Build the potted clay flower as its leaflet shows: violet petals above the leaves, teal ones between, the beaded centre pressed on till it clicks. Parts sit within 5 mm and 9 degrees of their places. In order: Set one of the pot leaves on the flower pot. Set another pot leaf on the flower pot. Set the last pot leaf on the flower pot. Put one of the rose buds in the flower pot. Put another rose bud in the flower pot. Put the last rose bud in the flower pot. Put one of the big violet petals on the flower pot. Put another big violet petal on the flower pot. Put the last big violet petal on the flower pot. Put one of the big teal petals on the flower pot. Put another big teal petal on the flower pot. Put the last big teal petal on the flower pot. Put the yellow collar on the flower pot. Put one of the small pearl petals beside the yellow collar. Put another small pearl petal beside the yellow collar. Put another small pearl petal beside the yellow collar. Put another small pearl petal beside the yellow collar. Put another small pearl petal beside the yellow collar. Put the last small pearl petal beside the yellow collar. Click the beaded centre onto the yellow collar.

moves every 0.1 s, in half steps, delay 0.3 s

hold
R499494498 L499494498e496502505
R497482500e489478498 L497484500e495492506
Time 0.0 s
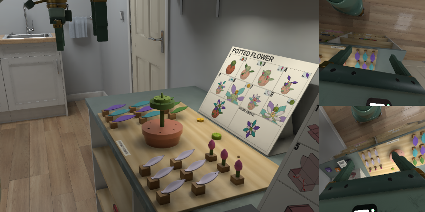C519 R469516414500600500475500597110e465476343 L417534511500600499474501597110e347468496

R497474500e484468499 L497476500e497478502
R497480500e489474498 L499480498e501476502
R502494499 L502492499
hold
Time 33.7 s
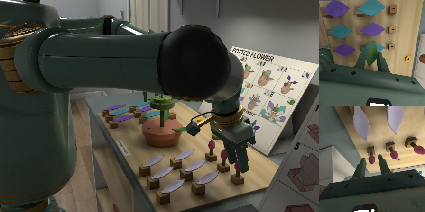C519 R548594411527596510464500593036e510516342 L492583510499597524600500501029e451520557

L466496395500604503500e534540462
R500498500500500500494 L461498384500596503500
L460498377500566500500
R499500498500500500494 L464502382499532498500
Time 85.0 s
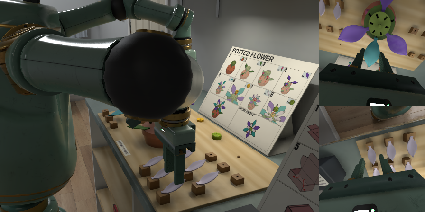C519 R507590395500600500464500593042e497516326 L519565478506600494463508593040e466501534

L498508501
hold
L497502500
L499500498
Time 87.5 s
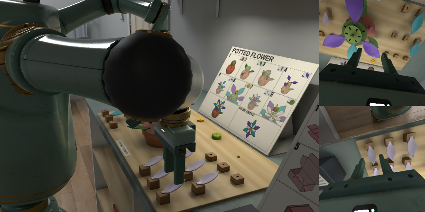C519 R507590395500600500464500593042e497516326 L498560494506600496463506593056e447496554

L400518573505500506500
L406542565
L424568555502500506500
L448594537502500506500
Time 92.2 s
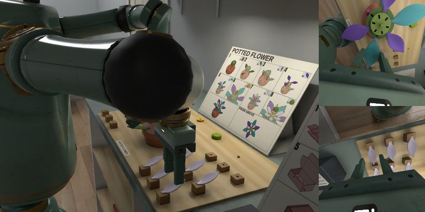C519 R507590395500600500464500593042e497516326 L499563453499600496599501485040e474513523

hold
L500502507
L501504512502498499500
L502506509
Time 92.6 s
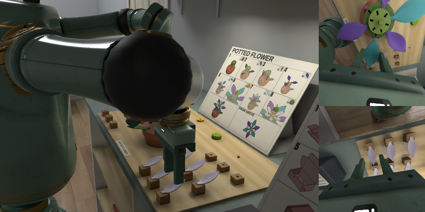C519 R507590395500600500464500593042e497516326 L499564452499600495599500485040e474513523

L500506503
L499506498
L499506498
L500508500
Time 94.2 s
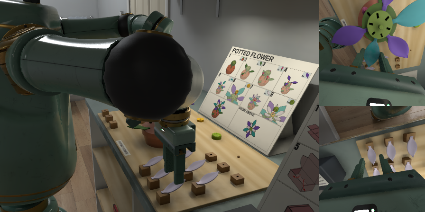C519 R507590395500600500464500593042e497516326 L500569454500600494599499486052e474518525

L497496500e500506500
L497480500
L500460503500498500505
L498440517502490499500
L492430539502476499500
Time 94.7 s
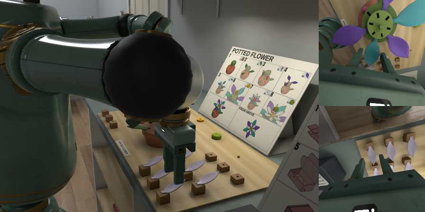C519 R507590395500600500464500593042e497516326 L499569454500600494599499486051e474517525

L484452575500458500500
L480484607500444500500
L478510624500432500500
L475524626501424502500e428502597
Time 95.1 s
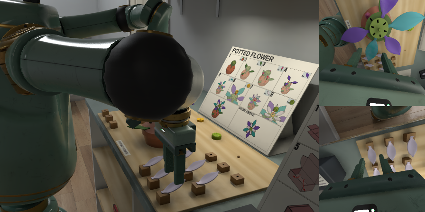C519 R507590395500600500464500593042e497516326 L499558458501600495600499494056e471509528

L475528626502418503500
L475530626502412503500
L476528625501410502500
L475530626500408503500
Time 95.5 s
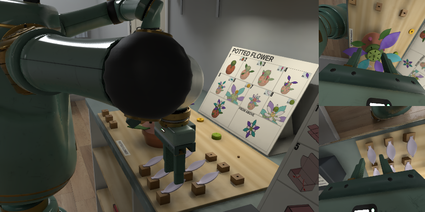C519 R507590395500600500464500593042e497516326 L494559485503600497588499547056e454506552

L475530626500412503500
L474530625501414504500
L475534624502418503500
L477542620501424502500
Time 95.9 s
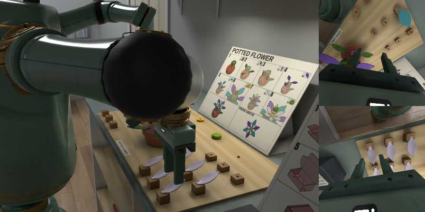C519 R507590395500600500464500593042e497516326 L489565511503600499542500591056e435507565

L480566603501434502500
L483586580501444502500
L489590548501462502500
L496574521500482500500
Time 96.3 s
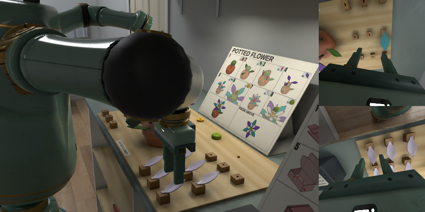C519 R507590395500600500464500593042e497516326 L485573536501600500487501599056e420512572

L499542506500494500500
L498514501
L500502500502500499500
L499500498
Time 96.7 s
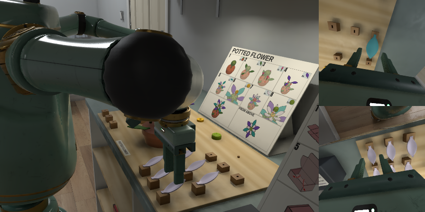C519 R507590395500600500464500593042e497516326 L483589544500600500464500593056e418518573

hold
L500502500
L500514500
L498526501
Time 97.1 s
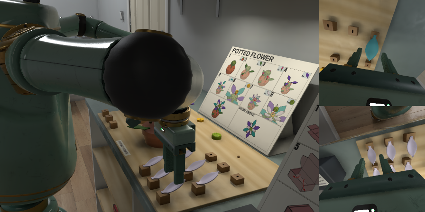C519 R507590395500600500464500593042e497516326 L483591544500600500464500593056e418519573

L497534500
L499532498500498500500
L500520500
hold
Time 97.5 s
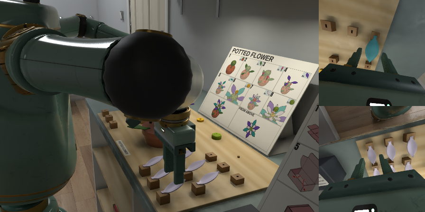C519 R507590395500600500464500593042e497516326 L483595545500600500464500593056e419521573

hold
L497500500500500500476
hold
hold
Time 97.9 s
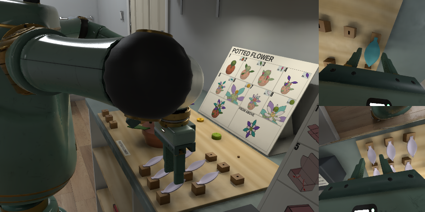C519 R507590395500600500464500593042e497516326 L483598545500600500463500593056e419522573

hold
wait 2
L499482498
L499464498
L499452496500502500500
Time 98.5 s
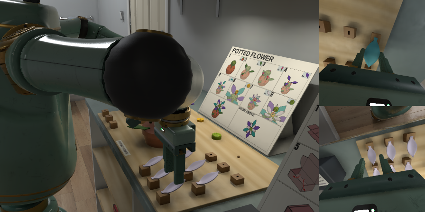C519 R507590395500600500464500593042e497516326 L483598545500600500463500593040e419522573

L500450493500510500500
L503452480500542500500
L503460468500576500500
L503468460500596500500
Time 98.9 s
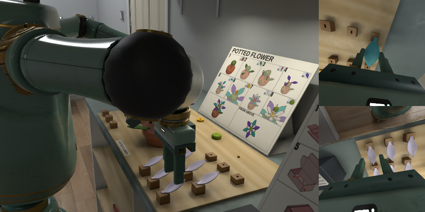C519 R507590395500600500464500593042e497516326 L483591544500600500464500593040e418519573

L501474462500602500500
L502480463500602500500
L502482463500604500500
L502484463500604500500e516498495
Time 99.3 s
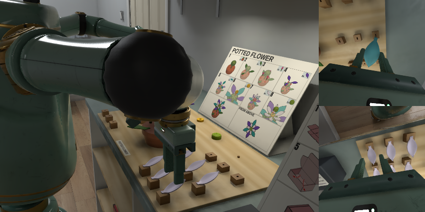C519 R507590395500600500464500593042e497516326 L483584538501600500510500600040e419518573

L502484466500604500500
L503484468500604500500
L502488469500604500500
L500488467498604501500
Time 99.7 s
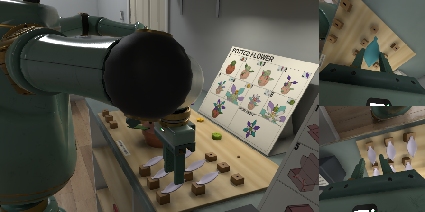C519 R507590395500600500464500593042e497516327 L484580531501600499575500566040e423518572

L500486467498604501500
L500486467498604501500
L502488469500602500500
L500488467498604501500
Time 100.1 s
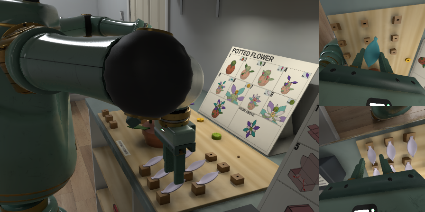C519 R507590395500600500464500593042e497515327 L484577523500600498599500486040e428520570

L500486467498604501500
L500486467500602503500
L502484466501602502500
L502484463501604502500
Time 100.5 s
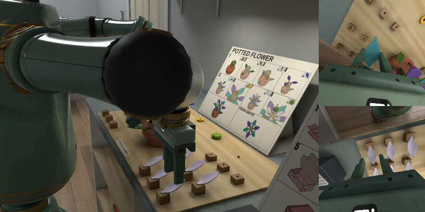C519 R507590395500600500464500593042e497515327 L485574516498600497563499422040e434522567

L503484460500604503500
L502482453500602503500
L504476445501596502500
L506468421500564500500
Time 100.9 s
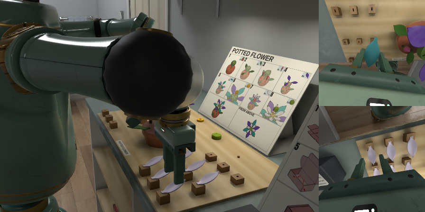C519 R507590395500600500464500593042e497515327 L485571509496600500492500400040e442524563

L507464402500528500500
L506478411
L502496436
L502504469
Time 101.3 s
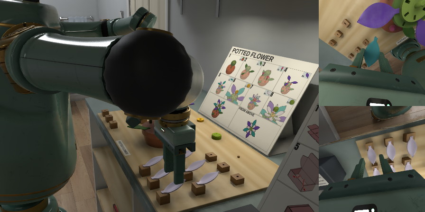C519 R507590395500600500464500593042e497515327 L486565495496600502439499420040e454521553

L500502490
hold
hold
L502502499499500498500
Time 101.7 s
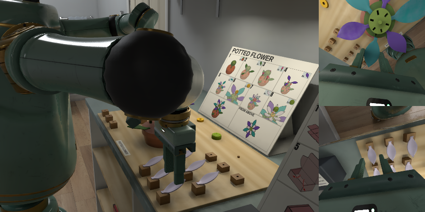C519 R507590395500600500464500593042e497515327 L487564484496600503439500421040e460520548

L505504496496500498500
L505506496496502498500
L502506499
L500506500
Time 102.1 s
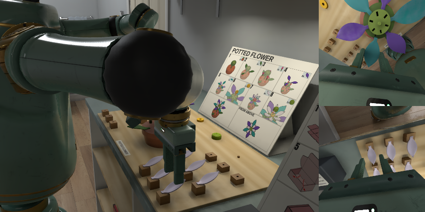C519 R507590395500600500464500593042e497515327 L488565483496600501439499421040e460521548

L498506501
L498508501
L499510498
L497508500
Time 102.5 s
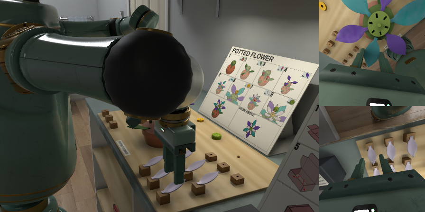C519 R507590395500600500464500593042e497515327 L488566483497600500438498421040e460523548

hold
hold
L497506500
L497512500502500499500
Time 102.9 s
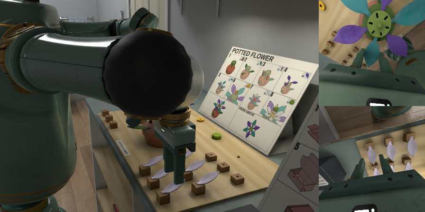C519 R507590395500600500464500593042e497515327 L488567483497600500438498421040e459524548

L497510500
L497506500501500502511
hold
hold
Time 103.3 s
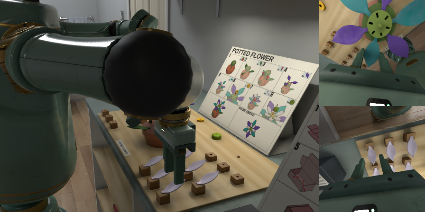C519 R507590395500600500464500593042e497515327 L488569483498600501438500421040e459525548

L500498500
L500494500
L500478500
L501458502500498500494
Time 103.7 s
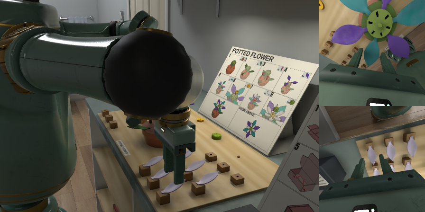C519 R507590395500600500464500593042e497515327 L488570483497600501438499421051e460525548

L518438511500492500500
L540432523500482500500
L571458542499468498500e498478501
L596492558499458498500
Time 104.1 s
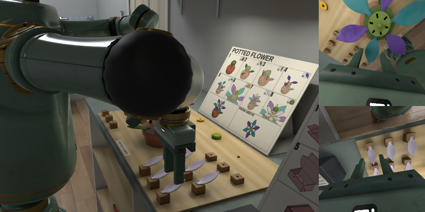C519 R507590395500600500464500593042e497515327 L489562484497600501440499420045e460519548

L610520567500450497500
L613530568500444497500
L610538567502440496500
L608542564502440496500
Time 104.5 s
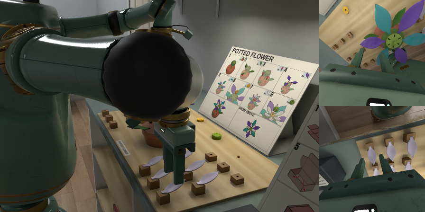C519 R507590395500600500464500593042e497516326 L505557493497600500460498408045e460516547

L600558560502442496500
L586580551502446496500
L558606537504452495500
L533618520504460495500
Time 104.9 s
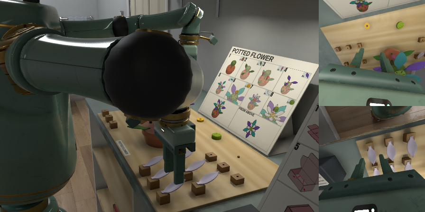C519 R507590395500600500464500593042e497516326 L528565506498600499502499400045e465520542

L513608510502474496500
L504584502502486496500
L500548500
L499518498
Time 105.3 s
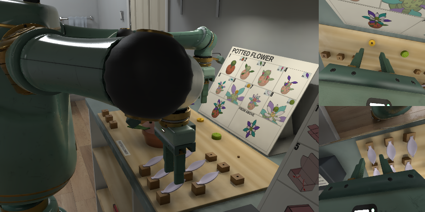C519 R507590395500600500464500593042e497516327 L539587513499600499534500406045e469531533

hold
hold
L501514502
L502530503
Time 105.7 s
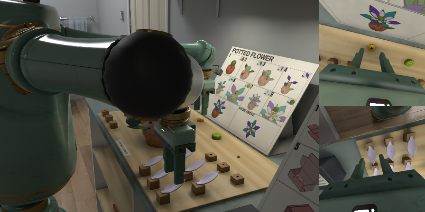C519 R507590395500600500464500593042e497516326 L539595513500600500537500407045e469537532

L501538502
L500534500
L498520501
L498508501
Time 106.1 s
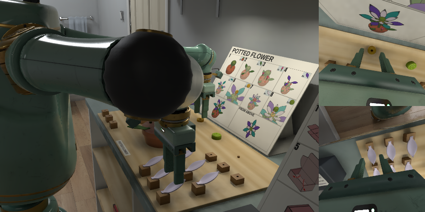C519 R507590395500600500464500593042e497516326 L539601514500600500537500407045e469540530

hold
L499498498500500500471
L499498498
hold
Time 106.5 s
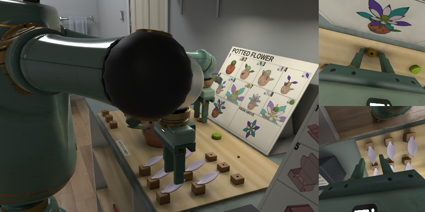C519 R507590395500600500464500593042e497516326 L539604514500600500537500407045e469541530

hold
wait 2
L500478500
R500502500 L500452500
R500514500 L498420501
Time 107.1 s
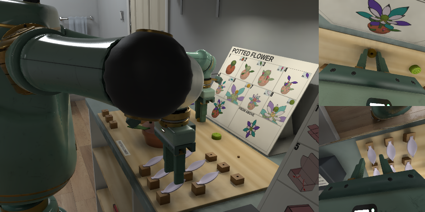C519 R507590395500600500464500593042e497516326 L539603514500600500537500407025e469541530

R499526498 L496398498e502444519
R499534498 L490386490e500436517
R500532500 L480386477e498436517
R498520501 L462400456500500500500e491442522
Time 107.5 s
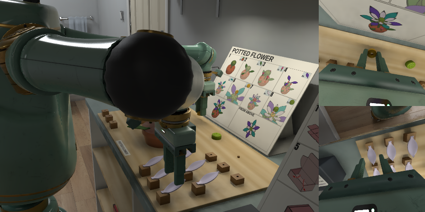C519 R507592395500600500464500593042e498517327 L539592514501600500537500407025e469534533

R499506498500500500475 L443422438
L428444421
L421462414
L420472410
